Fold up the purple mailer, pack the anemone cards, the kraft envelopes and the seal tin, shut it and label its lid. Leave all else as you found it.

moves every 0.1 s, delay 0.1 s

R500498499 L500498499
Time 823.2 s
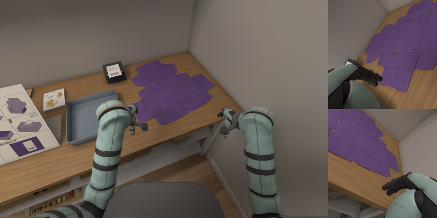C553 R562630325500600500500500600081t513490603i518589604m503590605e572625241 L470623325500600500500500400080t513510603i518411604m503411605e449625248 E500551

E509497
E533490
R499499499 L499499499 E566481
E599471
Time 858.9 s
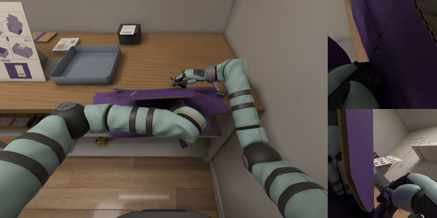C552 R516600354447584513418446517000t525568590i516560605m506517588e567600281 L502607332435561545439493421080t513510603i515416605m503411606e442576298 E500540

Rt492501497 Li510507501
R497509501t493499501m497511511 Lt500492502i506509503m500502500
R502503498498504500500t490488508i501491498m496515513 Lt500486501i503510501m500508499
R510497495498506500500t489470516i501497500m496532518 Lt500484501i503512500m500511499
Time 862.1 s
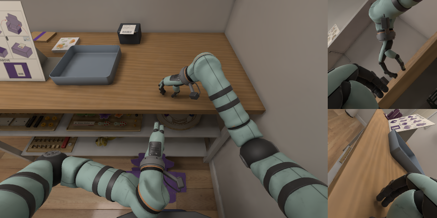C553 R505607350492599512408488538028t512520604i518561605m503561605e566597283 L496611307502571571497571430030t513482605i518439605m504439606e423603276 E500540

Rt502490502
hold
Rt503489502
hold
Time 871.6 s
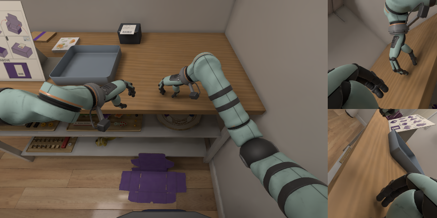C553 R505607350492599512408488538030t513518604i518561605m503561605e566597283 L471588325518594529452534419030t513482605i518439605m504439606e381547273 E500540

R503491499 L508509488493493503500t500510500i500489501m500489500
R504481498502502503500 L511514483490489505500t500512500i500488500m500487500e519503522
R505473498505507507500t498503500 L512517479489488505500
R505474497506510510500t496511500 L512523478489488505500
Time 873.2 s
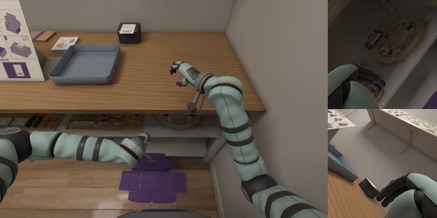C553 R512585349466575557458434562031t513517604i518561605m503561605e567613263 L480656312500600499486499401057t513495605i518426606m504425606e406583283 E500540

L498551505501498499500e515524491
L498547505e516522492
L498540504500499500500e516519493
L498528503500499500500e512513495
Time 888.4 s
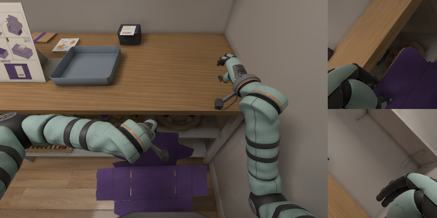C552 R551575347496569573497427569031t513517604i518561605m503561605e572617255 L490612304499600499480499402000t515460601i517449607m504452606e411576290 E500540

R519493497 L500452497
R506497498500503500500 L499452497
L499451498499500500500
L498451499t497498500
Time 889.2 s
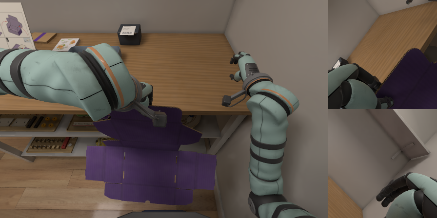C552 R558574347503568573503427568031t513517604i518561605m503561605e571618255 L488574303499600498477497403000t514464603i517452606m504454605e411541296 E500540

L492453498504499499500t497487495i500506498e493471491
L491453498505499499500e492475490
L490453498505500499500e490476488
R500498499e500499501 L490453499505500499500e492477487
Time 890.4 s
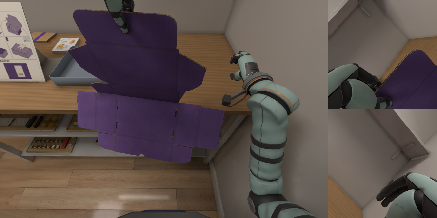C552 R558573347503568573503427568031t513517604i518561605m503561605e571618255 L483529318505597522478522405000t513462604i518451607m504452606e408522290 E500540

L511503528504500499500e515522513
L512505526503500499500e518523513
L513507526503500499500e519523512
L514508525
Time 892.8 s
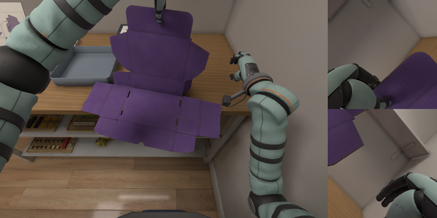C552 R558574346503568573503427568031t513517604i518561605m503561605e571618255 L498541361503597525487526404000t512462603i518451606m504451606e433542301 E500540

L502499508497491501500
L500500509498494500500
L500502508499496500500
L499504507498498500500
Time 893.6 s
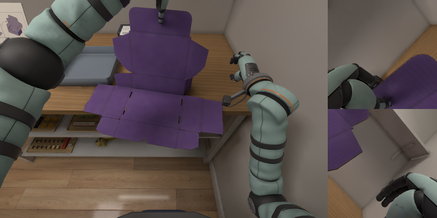C552 R558574347503568573503427568031t513517604i518561605m503561605e571618255 L499545368500598518501518402000t511462603i518452606m504450607e442538302 E500540

hold
L500499499
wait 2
R488501496495495498500
R476504493490490496500
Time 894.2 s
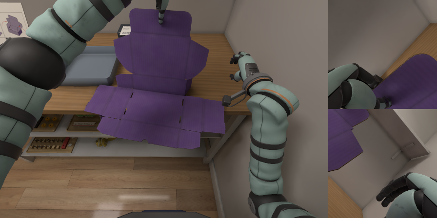C552 R557574346503569572503428569031t513517604i518561605m503561605e571618255 L499545369499599517501517401000t511462603i518452606m504450607e443538302 E500540

R471504492489488496500e505492514
R470504492488488497500e508490516
R471505492487488497500
R472505492488488497500
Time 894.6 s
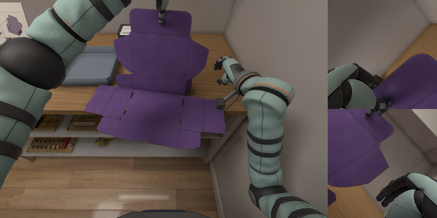C552 R545577343495581559486441580031t513517604i518561605m503561605e572615260 L499545369499599517501517401000t511462603i518452606m504450607e443538302 E500540

R471505492488488497500
R470505492488487496500e495489518
R470505492487487496500e502486520
R471505493487488497500e497486518
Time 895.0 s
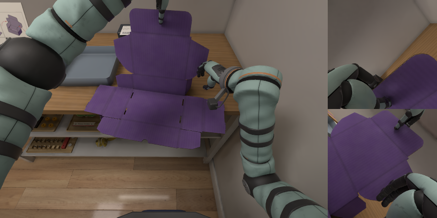C552 R532581339491590542467458584031t513517604i518561605m503561605e569611267 L499545369499599517501517401000t511462603i518452606m504450607e443538302 E500540

R471505493488488497500
R471506494488488497500e495487516
R471509496488488496500e501484518
R471511500489487495500
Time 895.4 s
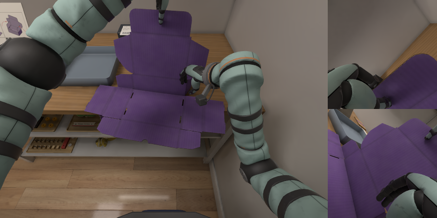C552 R519584336490597522450476583031t513517604i518561605m503561605e566605274 L499545369499599517501517401000t511462603i518452606m504450607e443538302 E500540

R472514505490486495500
R472517509491486495500
R472521513493486495500e493484514
R474523515494487495500e494484514
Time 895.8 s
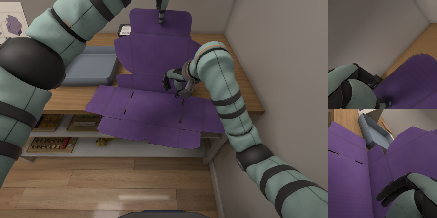C552 R506592339496600506432493573031t513517604i518561605m503561605e563599281 L499545369499599517501517401000t511462603i518452606m504450607e443538302 E500540

R482526512496491497500 L499500496500501500500
R489527508498495499500e497501500 L499501494499502500500
R495521504e502503498 L499502493499503500500
R499515501501500500500 L500502493499503500500
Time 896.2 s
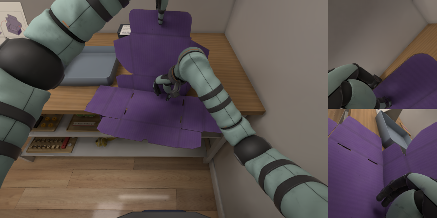C553 R499604344500600499424501565031t513517604i518561605m503561605e561595284 L499545367500599516499516401000t511462603i518452606m504450607e442538302 E500540

R501510500 L500502493498503500500
R501506500 L500502493
R502503502500498500500 L500502497
R504502505500495500500 L500502501499499500500
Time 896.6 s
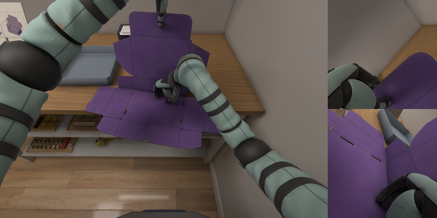C552 R499608344500600500424500565031t514518604i518561605m503561605e561597283 L499546365500599515496515401000t511462603i518452606m504450607e440540302 E500540

R506501507500495500500t498500500 L500501503499498500500
R507501507500495500500 L500501504500497500500
R507500507500495500500 L500501503
R507500507501495500500 L500500502500498500500
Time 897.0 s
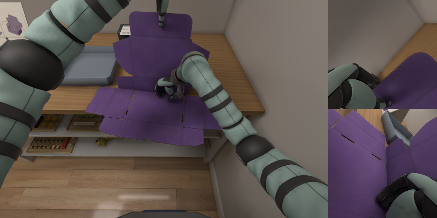C552 R501608347500600500419500558030t513518604i518561605m504561605e562596284 L499546366500599514499514401000t511462603i518452606m504450607e442539302 E500540

R507500507501495500500t499499501 L501500503500497500500
R507500507500495500500 L501500503500497500500
R507500507500495500500 L501500503500498500500
R507500507500495500500t498497500m499500500 L501501503500498500500
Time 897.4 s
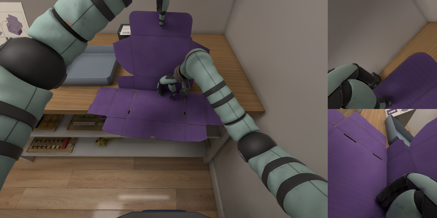C552 R504608350500600500414500551029t513519605i518561605m504561605e563594286 L499546368500599514502514401000t511462603i518452606m504450607e443538302 E500540

Rt498497500
hold
Rt498497500
Rt498496500
R502500501m499500500 Lt500492497i500505499m500506498
Lt500497499i500502499m500502499
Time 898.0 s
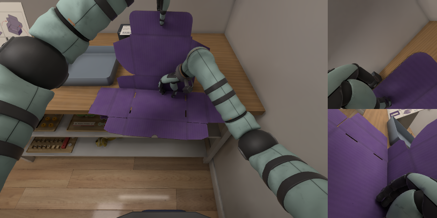C552 R505608351500600500412500548030t512518604i518561605m504561605e564592287 L500546368500599514504514401000t511461603i518452606m504450607e445538302 E500540

Lt500501500i500499500m500499500
Lt500501500m500499500
Rt500498501m499500500 Lt500502500i500498500m500498500
Rm499500500 Lt500503500i500498500m500498500
Rt501498501 Lt500508500i500495499m500495499
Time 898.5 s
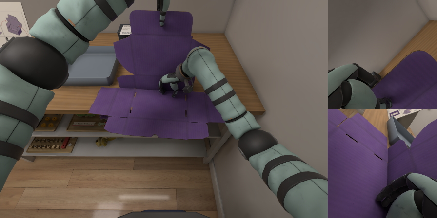C552 R505608351500600500412500548032t511517604i518561605m503561605e564592286 L500546368499599514504514401001t511463604i518450607m504448607e444538302 E500540

R501501500500500500500 Lt501516500i500491499m500491499
Lt501521500i500488499m500488499
Rt502499500 Lt501519500i500486499m500487499
Lt501512501i500491500m500492500
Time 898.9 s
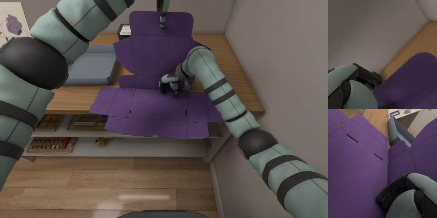C552 R505608351500600500412500548031t511517605i518561605m503561605e564592287 L500546368500599514504514401024t512477604i518441606m504440606e444538302 E500540

Lm500497500
Rt502499500
Rt503499500
Rm500501500
Rt503500500
hold
Rt503500500
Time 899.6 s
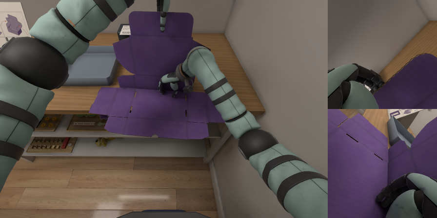C552 R505608351500600500412500547032t512517604i518561605m503561605e563592286 L500546368499599514504514401044t513489605i518432606m504432606e444538302 E500540

L500497499
R500500499 L500488499
L499478498
L495473494501502500500
Rt503501501m499501501 L490474489503505500500
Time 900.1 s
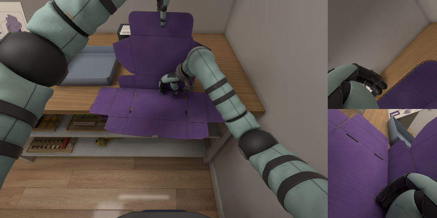C553 R505608351500600500412500548032t513517604i518561605m503561605e564592286 L500542368500599514504514401044t513489605i518432606m504432606e445535301 E500540

L480484479505509499500
R501500499 L471494469507513499500
R503501500500500500500 L466499465509516498500
R506501500500499500500 L465501465508516498500
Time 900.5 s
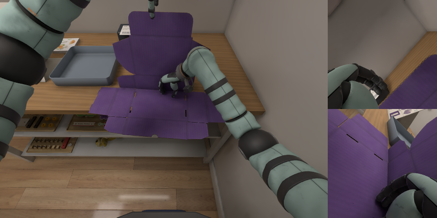C552 R505608351500600500412500548031t513518605i518561605m503562606e564592286 L492535360503598521491522403044t513489605i518432606m504432606e432537301 E500540

R509501499 L464504466507516499500
R510502499500499500500t500499500m500499500 L463508468506516500500
R510502500t499498499 L460517476504514500500
R510502500500499500500m501499499 L457526484501511500500e460538472
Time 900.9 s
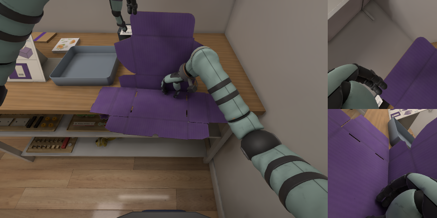C552 R508608351500600501411499546029t516520605i518561605m503562606e566592286 L476537346512594533468535412044t513489605i518432606m504432606e408548294 E500540

R510502500499498500500t497497499m500499499 L458532493498508501500e467537471
R510502499499498499500t497497500 L460535499497505501500e474533471
R507501499m500499500 L462537501496504502500e479531472
Rm500499500 L465539503495503502500e485529475
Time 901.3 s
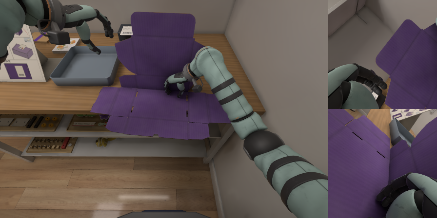C552 R512608352500600500410500543032t514518604i518563605m503561605e568592286 L458550342516594531457535417044t513489605i518432606m504432606e392564281 E500540

Rt500501500i500497500 L471542509495500503500e493526482
L479545515494498504500e500522490
Ri500496500 L487545520492496504500e507518498
L493544522492495504500e513515504
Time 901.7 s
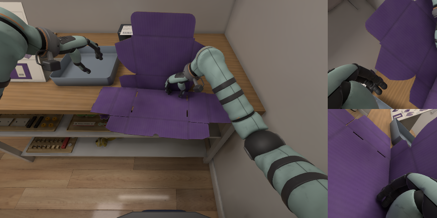C552 R512608352500600500410500543032t513517604i518563605m503561605e568592286 L445569346512596523455526415044t513489605i518432606m504432606e388575273 E500540

L497538519493495504500e514512507
Ri499495500m500501501 L499529515495495504500
L500515508
L501503502499499501500
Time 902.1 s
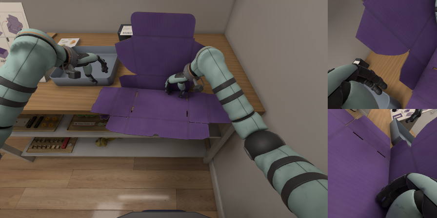C552 R512608352500600500410500543032t513517604i518563606m503561605e568592286 L442587354506599513460515410044t513489605i518432606m504432606e393581274 E500540

hold
Ri500495499
hold
Ri500495499m500500499
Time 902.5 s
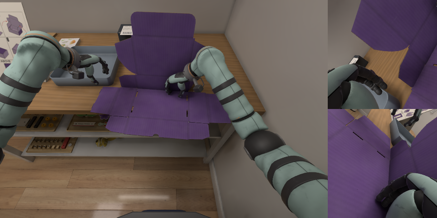C552 R512608352500600500410500543031t513518604i518562606m503561606e568592286 L442588355505599512460513409044t513489605i518432606m504432606e393581275 E500540

L502498499
Ri500499500 L503498499
Rt500500501i500501500 L502498499
Rm500500501
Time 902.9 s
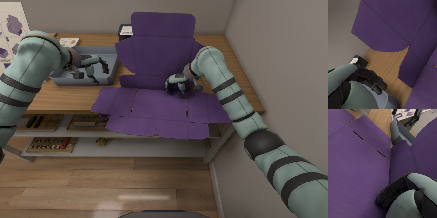C552 R512608352500600500410500543029t513518604i518558605m503561605e568592286 L442588355505599512460513409044t513489605i518432606m504432606e393581275 E500540

hold
Ri500502500
L508499495501499501500t500494500i500505500m500506500
Rt499499500 L522499486502498504500
Rt499499500i500501500 L534500478503497506500t500494500i500505500m500505500
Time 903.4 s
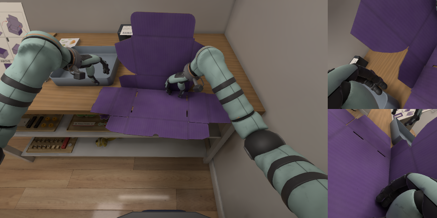C552 R512608352500600500410500543030t513518605i518560605m504561605e568592286 L443588354505599513461514409042t513488605i518433606m504433606e393581275 E500540

L542500472504496507500t500494499i500504499m500502499
Rt499498500 L546500470504495508500t501483496i499511498m500506498e521506514
L547501470504495508500t499500500i500501500m500501500
L546502468505495508500t500504501
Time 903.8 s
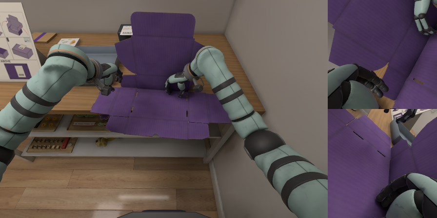C552 R512608352500600500410500543030t513518605i518561605m503561605e568592286 L460589343493598519465515407025t513478604i518441605m504440605e399583279 E500540

L543504465506495507500
L538507461509495505500
L531511457513495502500
R501499499 L524514454515496500500
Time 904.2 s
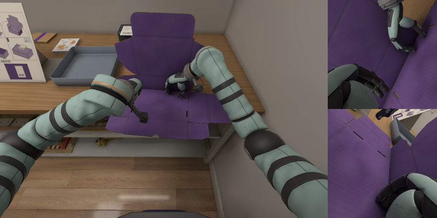C552 R512608352500600500410500543030t513518604i518561605m504561605e568592286 L477591328482594528471522407030t513482605i518440605m504439605e412587285 E500540

R501495497 L519515454516496499500
R497492496502501501500 L515516458517496497500
R491492497505503503500t500501500 L511517464516497495500e506524478
R486494497507504504500 L506519474514498492500e494514483
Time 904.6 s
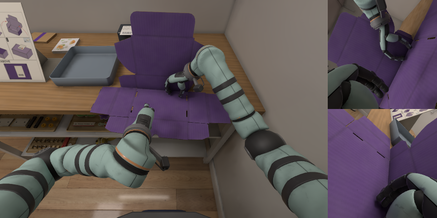C552 R512607351500600500410500543032t512517605i518561605m504561606e568592286 L485597311481586547476542413030t513482605i518439605m504439605e422602276 E500540

R484496497507505504500 L501520485512500488500e481499493
R486500498506504504500 L498519495510502486500e474487502
R490505499504503503500 L497519503509503485500e474482506
R494507499 L498515511507502488500e481481509
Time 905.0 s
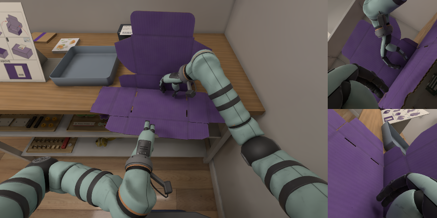C552 R505606351494599511413490549031t512518605i518561605m504561606e566596283 L488606303495576565487564425030t513482605i518439605m504439605e416603272 E500540

R498508499501500500500 L500507519504501494500
R500507499 L501502518501501498500
Rt501500500 L501500510
hold
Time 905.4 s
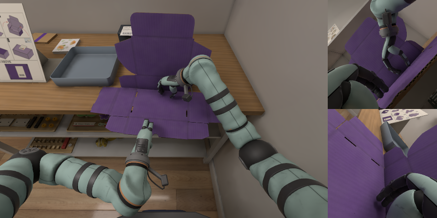C552 R503608351494599513414488550031t511518604i518561605m504561606e565598282 L488610309505571571493571430030t513482605i518439605m504439605e411597277 E500540

Rt502499500
Rt502499501
Rt503500501
hold
L499500500
hold
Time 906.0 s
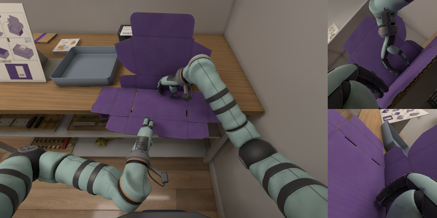C552 R503608351494599513414489550031t512518604i518561605m504561606e565598283 L488610311505571570493570429030t513482605i518439605m504439605e411596278 E500540

L499499501
Rt503499501
Rt504499501
L500498500
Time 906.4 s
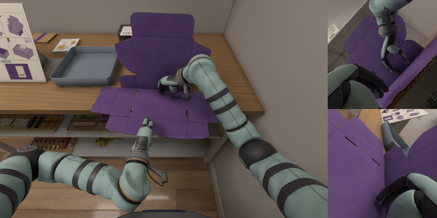C552 R503608351494599513414489550031t512518604i518561605m504561606e565598283 L488610311505571570493570429030t513482605i518439605m504439605e410596278 E500540

L500490503497501500500
L500481507493503500500e496486510
L500476510489505501500e494478514
L501474512486506502500e493474515
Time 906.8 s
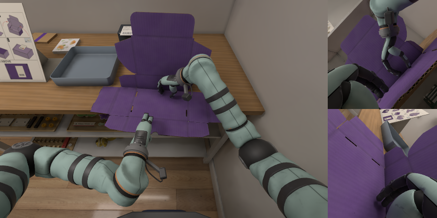C552 R503607351494599513414489550030t512518604i518561605m504561606e565598283 L488606312507576565491565425034t513486605i518439605m504439605e410594279 E500540

Rt505499501 L502475516485507503500t500495499e493469517
L503477519485507503500t500493499e493465517
Rt505498501 L504481523484507503500t500492499e494463516
L503485526485507503500t500491499e495464514
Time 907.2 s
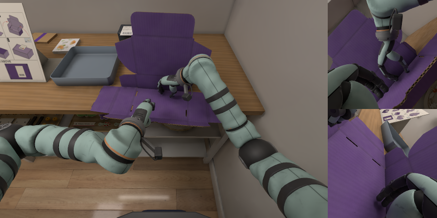C552 R503607351494599513414489550030t512519604i518561605m504561606e565598283 L489597319509589545480546414035t513487605i518439605m504439605e407581286 E500540

L503489528488506502500t500490499e497471510
Rt506497501 L503494529490504502500t500489499e500479508
L503499527492503502500t500489499e503486506
L503502524494503501500t499489499
